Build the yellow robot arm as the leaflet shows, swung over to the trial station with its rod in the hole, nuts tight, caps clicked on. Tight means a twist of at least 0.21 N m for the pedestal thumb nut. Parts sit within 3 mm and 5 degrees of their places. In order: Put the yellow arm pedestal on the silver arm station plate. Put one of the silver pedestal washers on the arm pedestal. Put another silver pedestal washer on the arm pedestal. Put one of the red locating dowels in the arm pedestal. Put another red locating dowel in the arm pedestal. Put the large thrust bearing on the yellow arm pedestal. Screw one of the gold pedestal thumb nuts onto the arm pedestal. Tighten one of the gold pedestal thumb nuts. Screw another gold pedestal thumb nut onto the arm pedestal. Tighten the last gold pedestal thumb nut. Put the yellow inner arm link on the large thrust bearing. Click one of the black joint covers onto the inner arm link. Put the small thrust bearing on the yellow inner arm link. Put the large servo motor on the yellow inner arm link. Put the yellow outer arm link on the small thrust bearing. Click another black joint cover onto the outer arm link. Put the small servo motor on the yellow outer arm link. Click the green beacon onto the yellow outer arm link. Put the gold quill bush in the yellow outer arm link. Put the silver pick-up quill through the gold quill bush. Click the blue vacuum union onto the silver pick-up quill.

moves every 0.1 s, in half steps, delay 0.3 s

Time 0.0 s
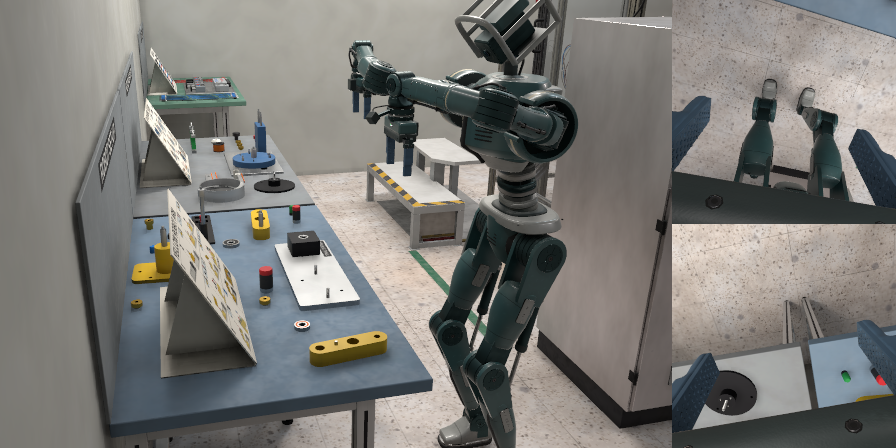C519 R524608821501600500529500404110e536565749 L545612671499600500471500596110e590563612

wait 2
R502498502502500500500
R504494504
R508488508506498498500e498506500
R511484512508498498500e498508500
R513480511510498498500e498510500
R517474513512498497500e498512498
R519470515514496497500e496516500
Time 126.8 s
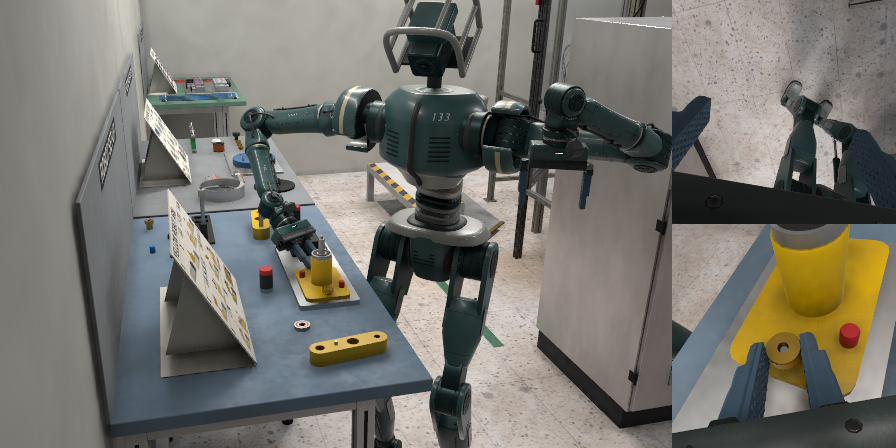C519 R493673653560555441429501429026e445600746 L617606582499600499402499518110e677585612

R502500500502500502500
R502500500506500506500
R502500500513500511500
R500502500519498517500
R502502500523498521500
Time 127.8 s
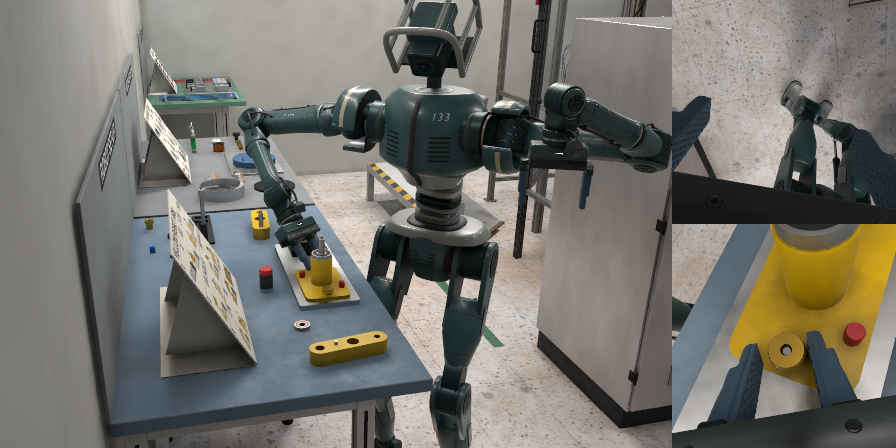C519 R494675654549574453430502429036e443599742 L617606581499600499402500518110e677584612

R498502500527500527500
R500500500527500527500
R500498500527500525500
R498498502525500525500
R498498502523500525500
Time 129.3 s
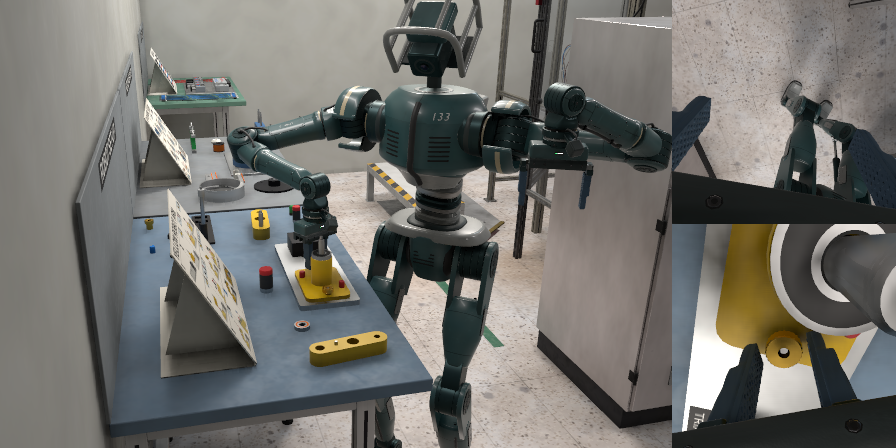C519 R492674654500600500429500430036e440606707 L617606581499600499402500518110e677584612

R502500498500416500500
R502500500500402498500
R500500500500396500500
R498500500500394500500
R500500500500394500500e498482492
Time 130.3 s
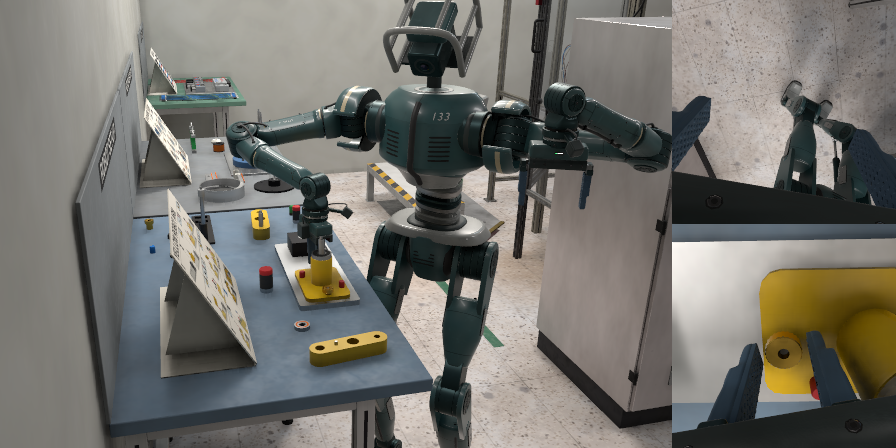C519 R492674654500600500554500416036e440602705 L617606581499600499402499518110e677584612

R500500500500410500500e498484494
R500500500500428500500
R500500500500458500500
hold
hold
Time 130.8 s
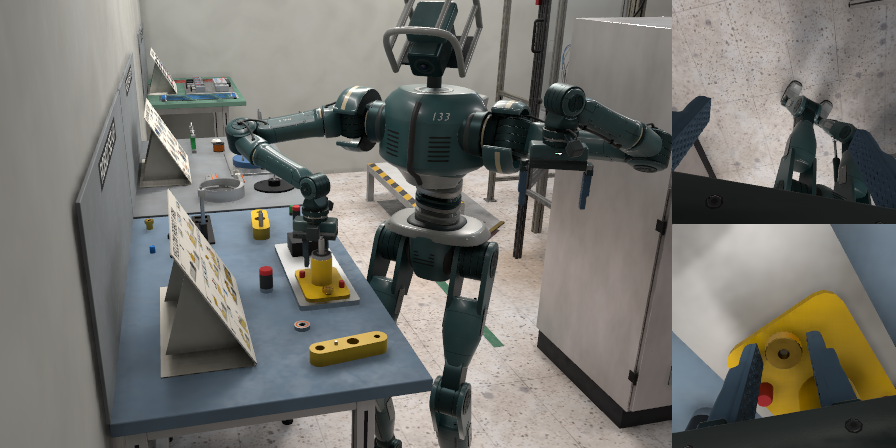C519 R492674654500600500600500494036e439599704 L617606582499600499402500518110e677584612

hold
R500500500500500500464
hold
hold
hold
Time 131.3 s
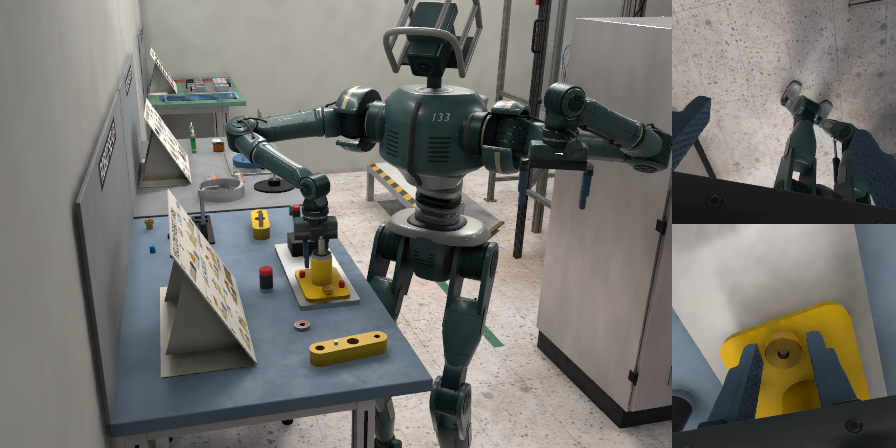C519 R492674654500600500599500513036e439598704 L617606581499600499402499518110e677585612

R500500500500516500500
R500500500500544500500
R500500500500570500500
R500500500500590500500
R500500500500602500500
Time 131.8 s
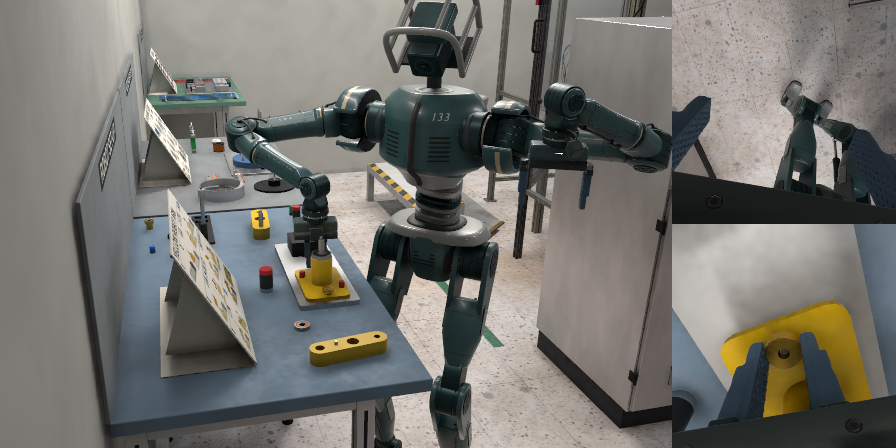C519 R492674654500600500600500509027e439598704 L617606581499600499402500518110e677585612

R500500500500606500500e500508504
R500500500500606500500
R500500500502608500500
R500500500500608498500
R500500500500606500500
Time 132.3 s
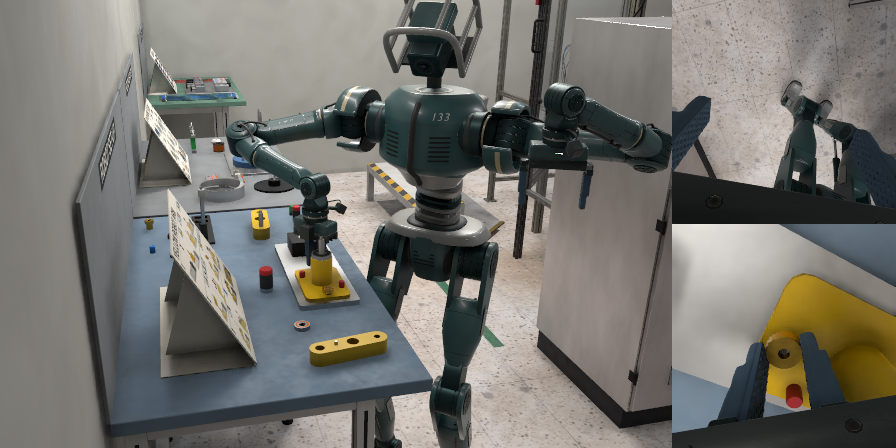C519 R492675654500600500574500433027e440601705 L617606581499600499402500518110e677585612

R500500500500606500500
R500500500500606500500e502510504
R500500500500606500500
R500500500500608500500
R500500500500608500500
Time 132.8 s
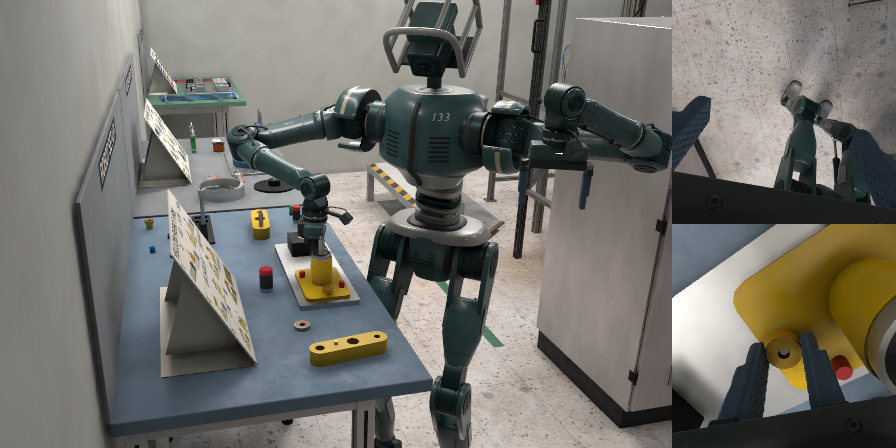C519 R492675654500600500484500401027e440605707 L617606581499600499402499518110e677585612

R500500500500606500500e502508502
R500500500500606500500
R500500500500606500500
R500500500500606500500
R500500500500606500500
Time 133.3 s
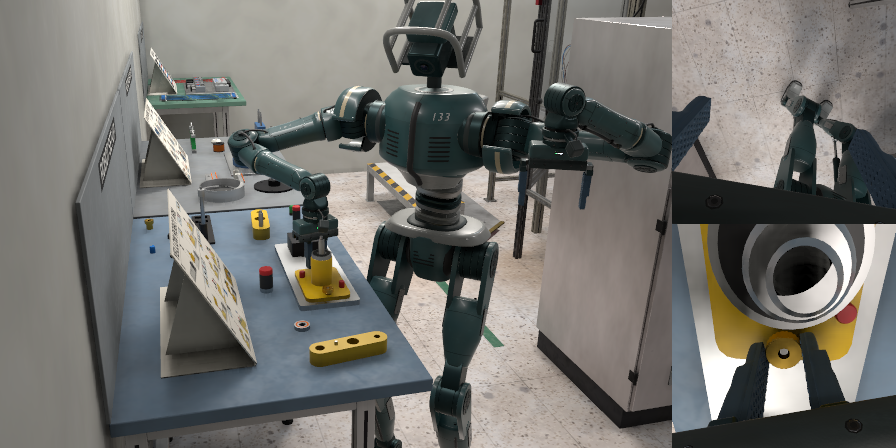C519 R492675654500600500409500459027e441608708 L617606581499600499402500518110e677584612

R500500500500606500500
R500500500500606500500e502506502
R500500500500608500500
R500500500500608500500
R500500500500606500500
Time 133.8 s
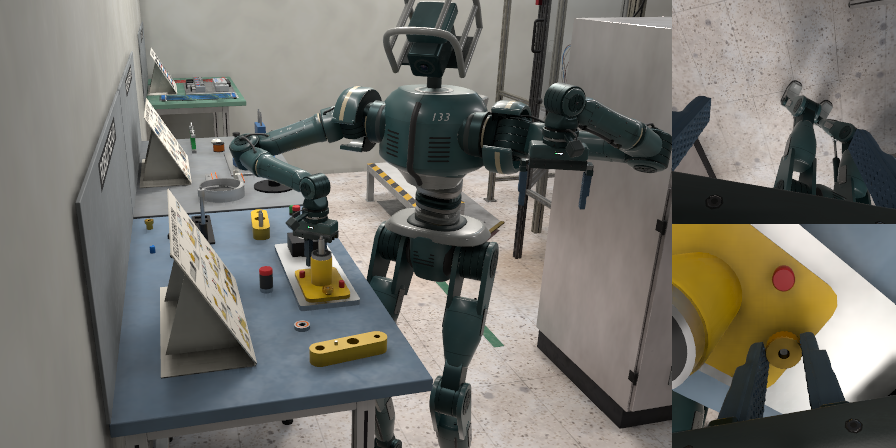C519 R492675654500600500416500554027e442612710 L617606581499600499402499518110e677585612

R500500500500606500500
R500500500500598500500
R500500500500584500500
R500500500500558500500
R500500500500526500500
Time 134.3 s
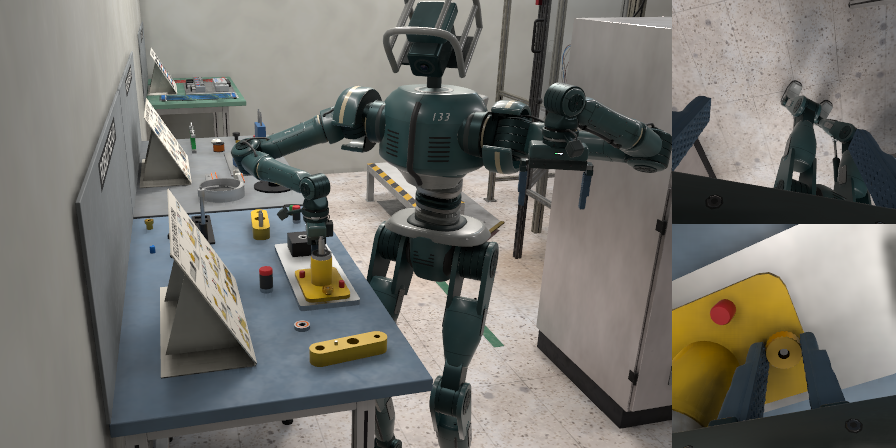C519 R492675654500600500499500600027e443615711 L617606581499600499402500518110e677584612

hold
hold
R500500500500500500510
hold
hold
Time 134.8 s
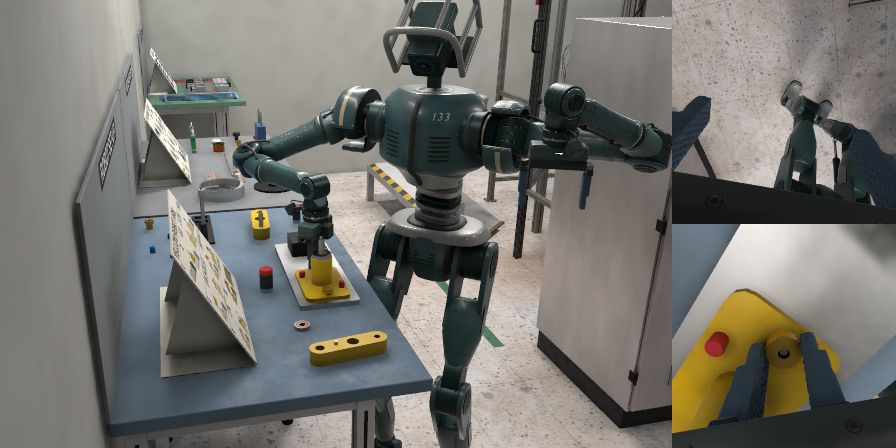C519 R492675654501600500542499591027e444618712 L617606581499600499402499518110e677584612

hold
R500500500500496500500
R500500500500470500500e496490496
R500500500500440500500
R500500500500414500500
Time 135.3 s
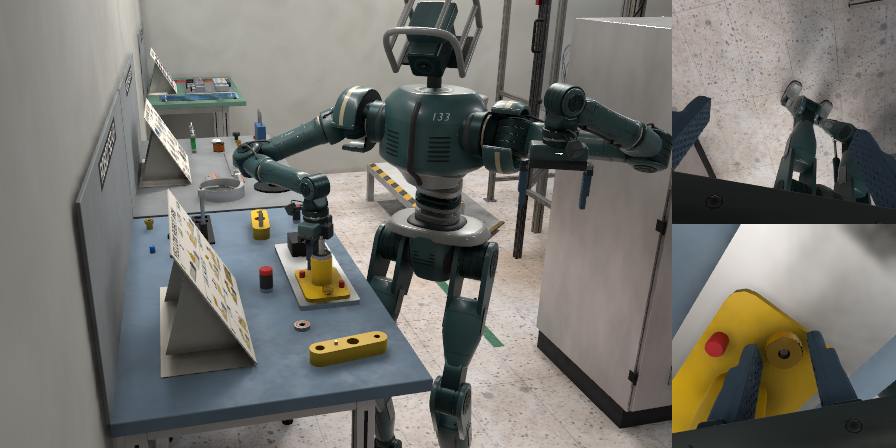C519 R492675654500600500541499591037e444618712 L617606581499600499402499518110e677584612

R500500500500398500500
R500500500500390500500
R500500500500388500500e494480494
R500500500500388500500
R500500500500388500500
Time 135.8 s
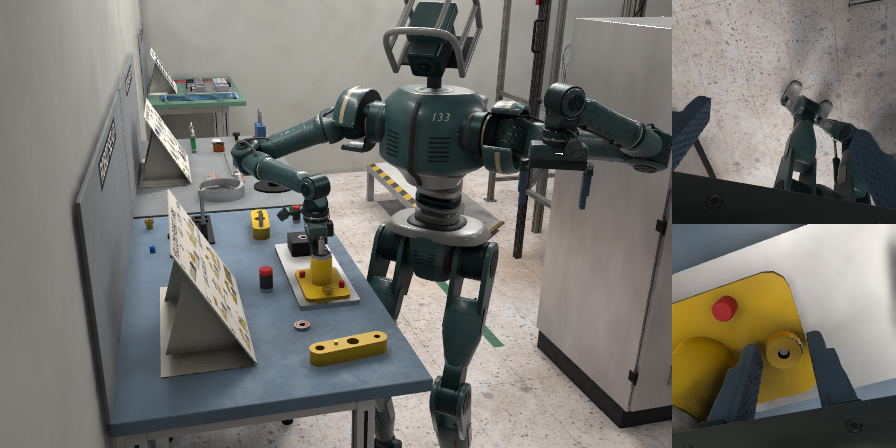C519 R492675654500600500473500596037e443615711 L617606581499600499402499518110e677585612

R500500502500390500500
R500500500500390498500
R500500500500388498500e496482494
R500500500500388500500
R500498500500388500500
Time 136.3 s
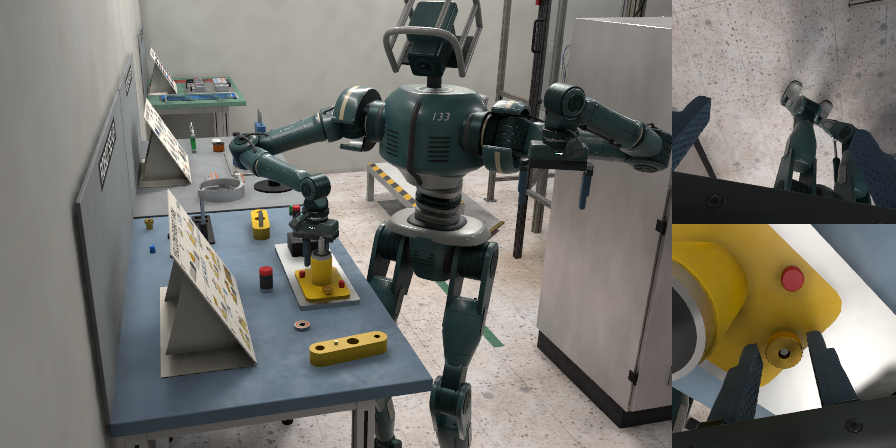C519 R492675654500600500403500526037e442611709 L617606581499600499402500518110e677584612

R500498500500388500500
R500500500500388500500
R500500500500388500500e496482494
R500500500500388498500
R500500500500388498500
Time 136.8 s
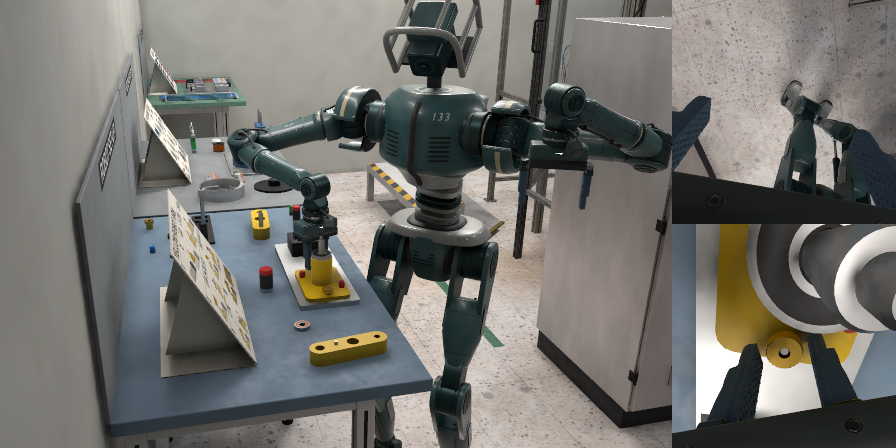C519 R492675654500600501429501430037e441607708 L617606581499600499402499518110e677584612

R500500500500390500500
R500500500500388500500e498484492
R500500498500388500500
R500500500500390500500
R500500500500388500500
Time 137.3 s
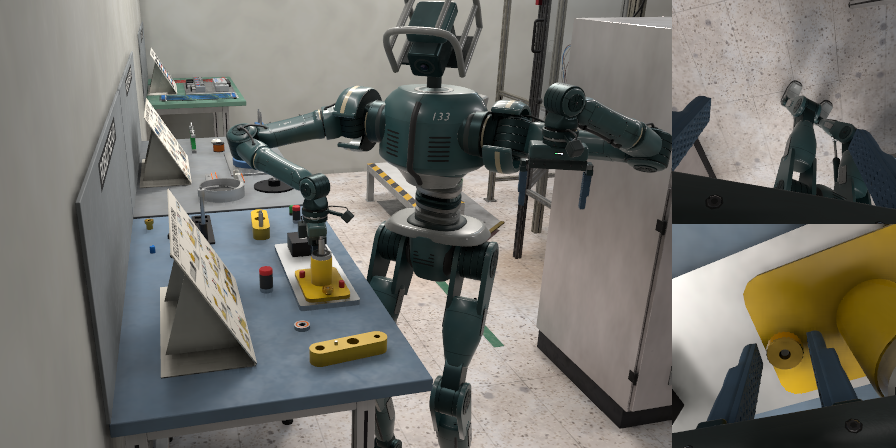C519 R492675654500600501525501403037e440604706 L617606581499600499402500518110e677584612

R500500500500390500500e498482492
R500500500500404500500
R500500500500424498500
R500500500500456500500
hold
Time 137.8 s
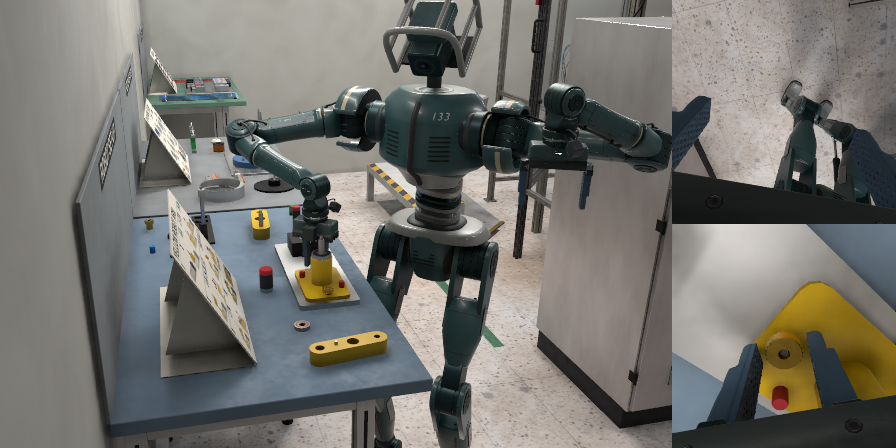C519 R492675654500600501595500470037e440600704 L617606582499600499402500518110e677584612

R500500500500498500500
R500500500
hold
R500500500500500500463
hold
hold
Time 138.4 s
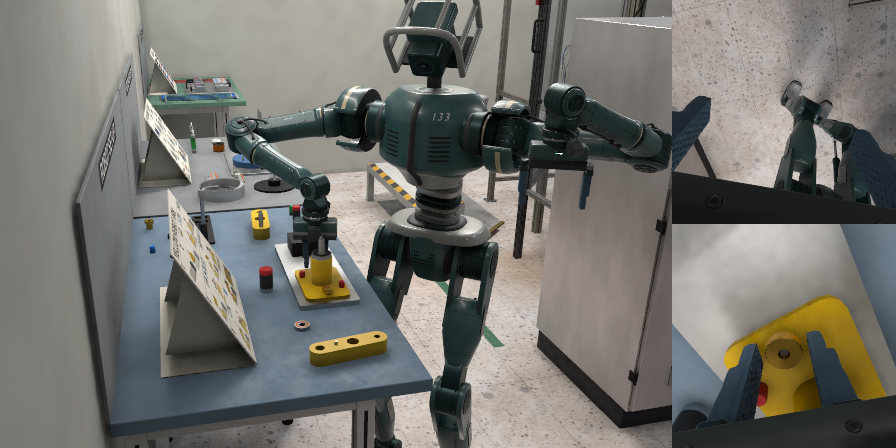C519 R492675654500600501600500497037e439598704 L617606581499600499402499518110e677584612

hold
R500500500500506500500
R500500500500530500500
R500500500500560500500
R500500500500586500500
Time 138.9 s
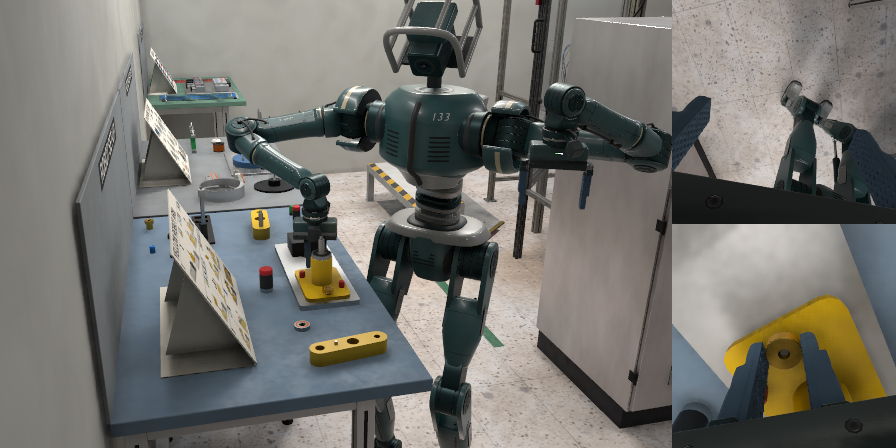C519 R492675654500600501600500497027e439598704 L617606581499600499402500518110e677584612

R500500500500602500500
R500500500500610500500e500510506
R500500500500612500500
R500500500500612500500
R500500500500612500500
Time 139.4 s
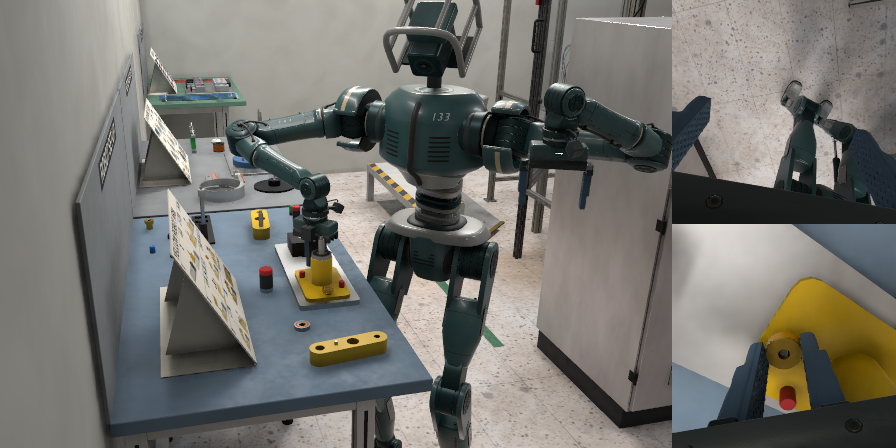C519 R492675654500600500581500441027e440601705 L617606581499600499402499518110e677584612

R500500500500612500500
R500500500500612500500e502508502
R500500500500612500500
R500500500502612500500
R500500500500612500500
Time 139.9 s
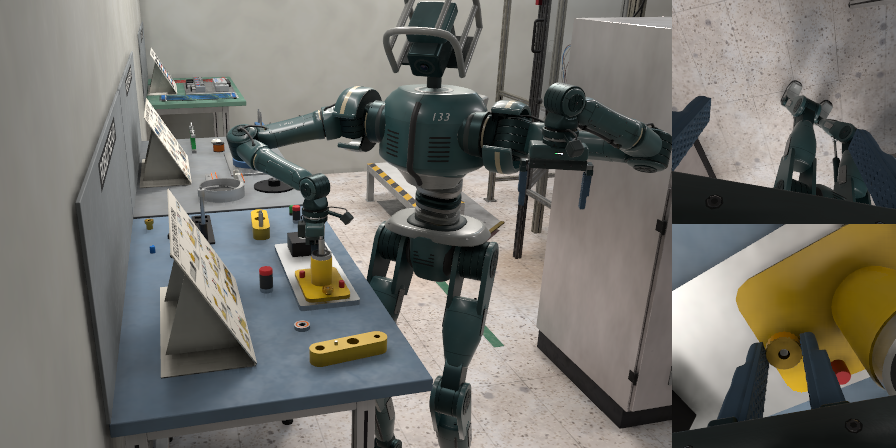C519 R492675654500600500490500400027e440605707 L617606581499600499402499518110e677584612

R500500500500612500500
R500500500500612500500
R500500500500612500500e502510504
R500500500500612500500
R500500500500610500500
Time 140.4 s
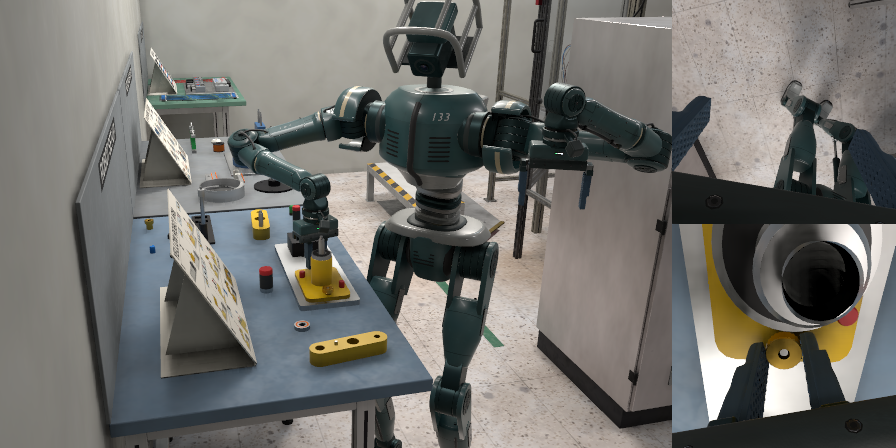C519 R492675654500600500409500458027e441608708 L617606581499600499402499518110e677584612

R500500500500612500500
R500500500500612500500
R500500500500612500500e502510504
R502500500500612500500
R502500500500612500500
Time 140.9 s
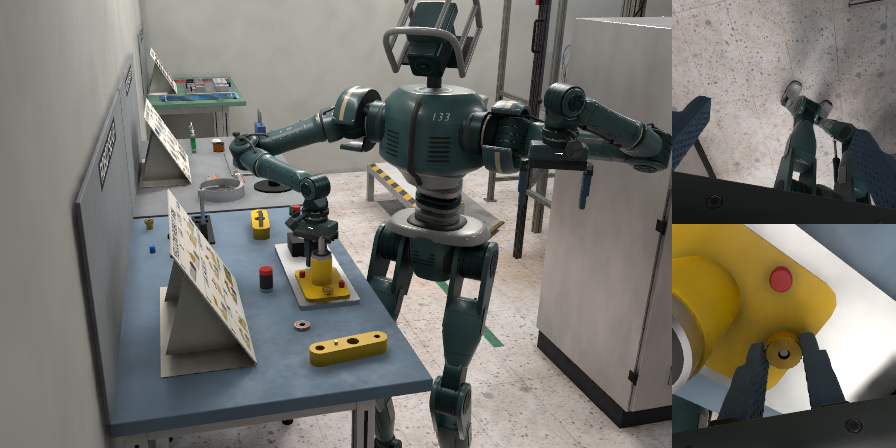C519 R492675654500600500418500557027e442612710 L617606581499600499402500518110e677584612

R500500500500608500500
R500500500500596500500
R500500500500576500500
R500500500500544500500e500500500
R500500500500516500500
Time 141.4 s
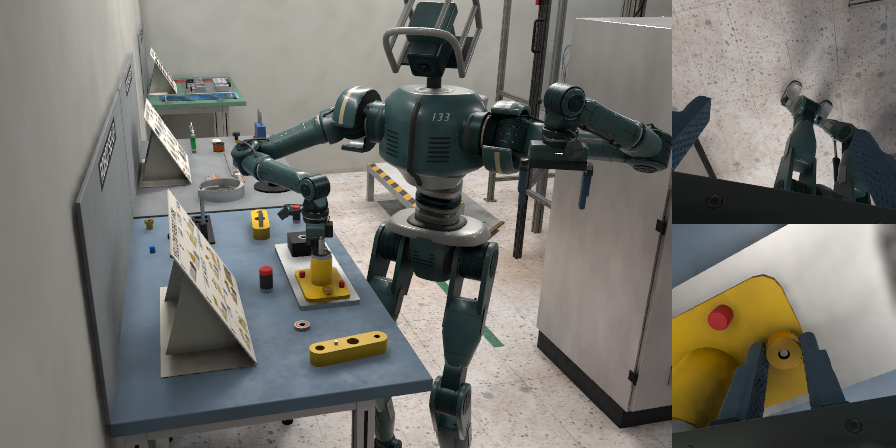C519 R492675654500600500507499600027e443616711 L617606581499600499402500518110e677585612

hold
hold
R500500500500500500510
R500500500500500500509
hold
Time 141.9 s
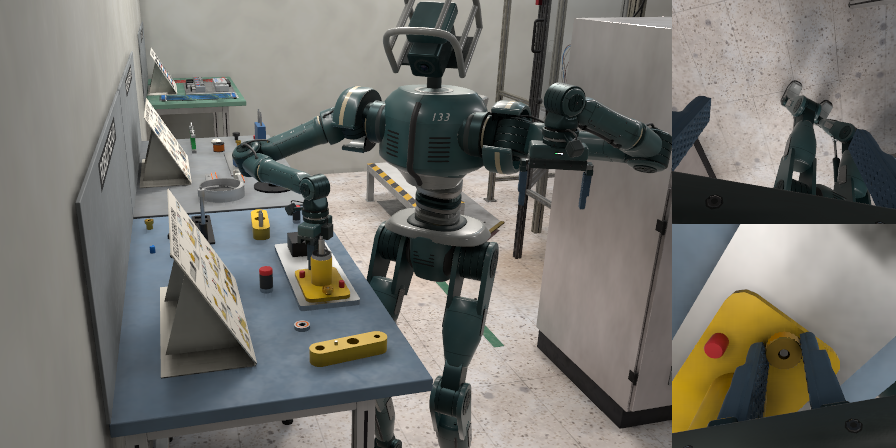C519 R492675654500600501542499591027e443617711 L617606581499600499402499518110e677585612

hold
R502500500500484500500
R502500500500456500500
R500500500500426500500
R500500500500404500500
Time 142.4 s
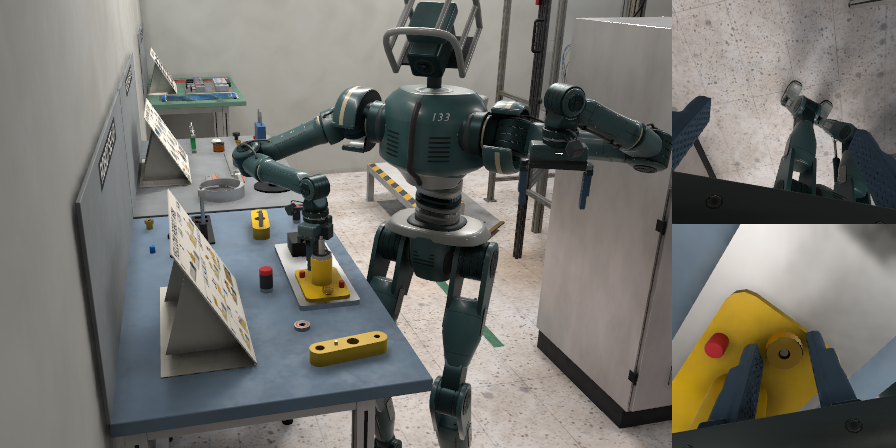C519 R492675654500600500542499591036e443617711 L617606581499600499402500518110e677585612

R500500500500396500500
R500500500500392500500e494480494
R498500500500390500500
R500500500500390500500
R500500500500390498500
